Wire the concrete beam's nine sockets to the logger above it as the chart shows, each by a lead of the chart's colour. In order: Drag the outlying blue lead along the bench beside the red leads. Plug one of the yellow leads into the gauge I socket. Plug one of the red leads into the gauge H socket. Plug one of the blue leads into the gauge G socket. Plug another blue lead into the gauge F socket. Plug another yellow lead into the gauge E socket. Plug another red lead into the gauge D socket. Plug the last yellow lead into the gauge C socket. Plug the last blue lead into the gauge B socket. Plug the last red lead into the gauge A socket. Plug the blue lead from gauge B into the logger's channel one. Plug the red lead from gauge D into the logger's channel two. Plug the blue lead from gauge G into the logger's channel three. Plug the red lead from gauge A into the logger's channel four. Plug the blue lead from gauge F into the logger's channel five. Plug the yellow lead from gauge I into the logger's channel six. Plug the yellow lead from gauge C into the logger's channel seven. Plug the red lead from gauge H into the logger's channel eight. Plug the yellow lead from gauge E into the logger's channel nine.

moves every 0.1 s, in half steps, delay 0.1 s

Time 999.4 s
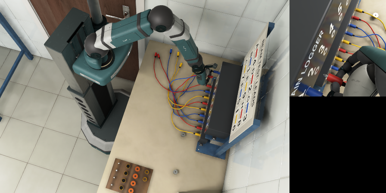C567 R585844423562562548480572434002t518534606i518557608m506546562e511715420

R507502496499496512500
R512502493498494514500
R512500493
R510500494499498502500
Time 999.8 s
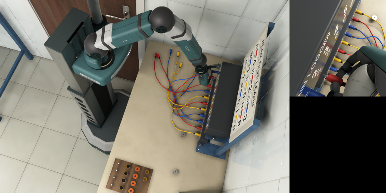C567 R586844422556566549477570432002t518534606i518557608m506546562e511717420

R509500496
R511500497
R511500497
R511498497
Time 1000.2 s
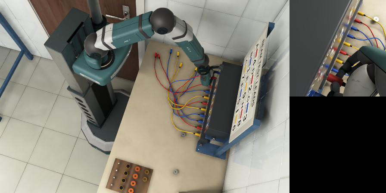C567 R588844421556567549477570432002t518534606i518557608m506546562e512718419

R513498497t501508496i502490495m500499501
R513498497t502510495i502489494
Rt502512494i502487492
Rt503513493i503486491
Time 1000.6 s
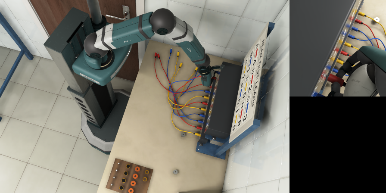C567 R589844421556567549477570432002t517534606i518557608m506545563e513719419

Rt503514493i503484490
Rt502515493i500483489
Rt503515493i502484490
hold
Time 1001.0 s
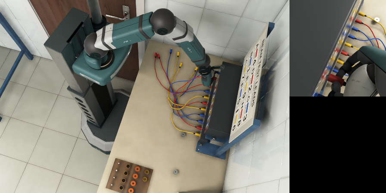C567 R590844421556567549477570432001t517535606i519557607m506545563e513719419

R509498498
R513498499
R516496500
R519496499
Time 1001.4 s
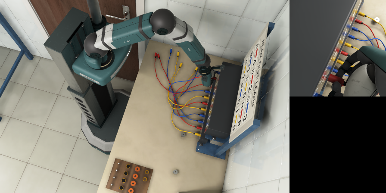C567 R590844421556567549477570432001t517535605i519557607m506545563e513719419

R521496499
hold
hold
hold
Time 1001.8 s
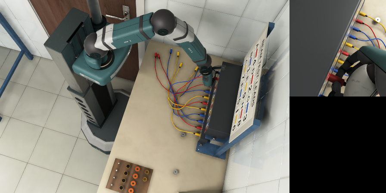C567 R591844420556567549477570432001t517535606i519557607m506545563e513719419

hold
hold
R506498500t502507497i501491496
R500500500t501500500i500499500
R498500499t500498500i500502500
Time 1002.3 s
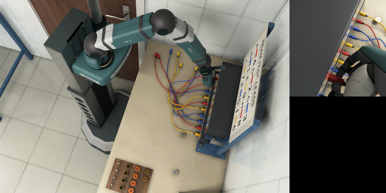C567 R591844420556567549477570432001t517535606i519557608m506545563e513719419

R496498499t500496500i500504499
R485488496500500500500t499493501i499508499m500499503
R469472494t500492501i499509499m500499506
R450454509497490495500t500497500i499505500m500500506
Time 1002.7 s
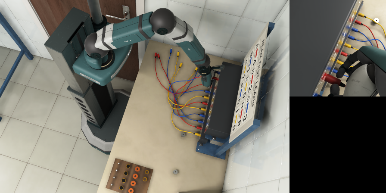C567 R589843420556567549477570432010t517529607i518564607m506544564e512718419

R435444534494476490500m500500506
R427450563489464487500m500500506
R424468583488454484500
R428504588484448481500
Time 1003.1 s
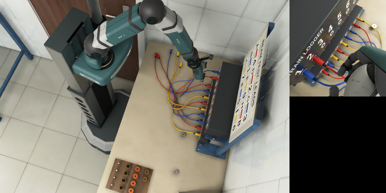C567 R574832429551565556497567425013t517527606i518567607m506544573e502705421

R435536586485446479500
R441558581483448477500
R444566576483448477500
R445572572482450476500
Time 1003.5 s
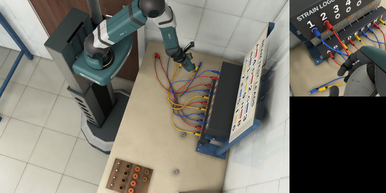C567 R560840446538566565537554424013t517527606i518567607m506544574e502706429

R448576569482450474500
R451580567481450472500
R451582567481450472500
R450586569481452472500
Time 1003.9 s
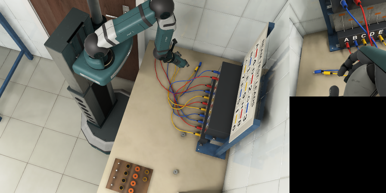C567 R549857460525570567571533438013t517527606i518567607m506544574e513722440

R449588573483452472500
R449592575483454472500
R453592574485456473500
R463584567489464478500
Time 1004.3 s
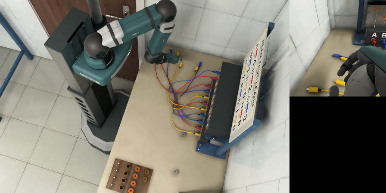C567 R538876475517575564593510465013t517527606i518567607m506544574e518746454

R474572557493474486500
R486554544498484493500
R498536531501492498500
R502518517500496500500
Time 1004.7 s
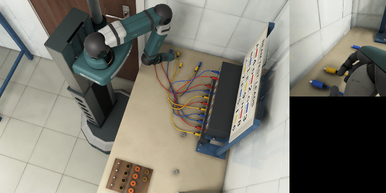C567 R533889486513576563598499481013t517527606i518567607m506544574e515764464

hold
hold
hold
R504502507498498501500
R508504515494494500500
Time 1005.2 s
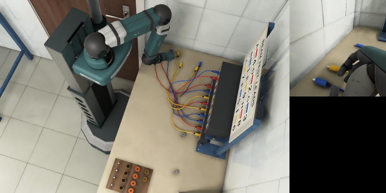C567 R534891487512576563598499482013t517527606i518567607m506544574e515766465

R513506522489490501500
R514508525485488502500
R515510523483486502500
R511512520483486502500
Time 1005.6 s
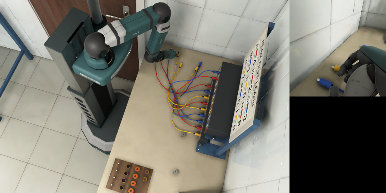C567 R536892491507581558599499489013t517527606i518567607m506544574e514764467

R509514519485488502500
R508516515487488501500
R508520510491492502500
R504524507494494500500t500504500i500496501
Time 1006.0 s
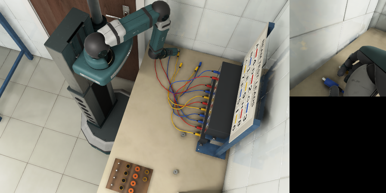C567 R538896495501587550600500499013t517527606i518567607m506544574e513764468

R501522502
R500516500i500495500
R500510500t500502500i500495500
Rt500502500i500495500
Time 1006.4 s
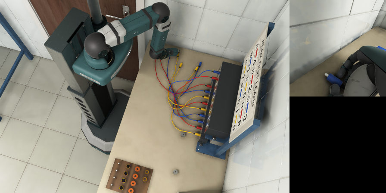C567 R539900496499588547600500502008t517531606i518563608m506544574e513767469

Rt500502500i501495500
Rt500503500i501495500
Rt500502499i500497498
Rt501508496i502492495m500500497
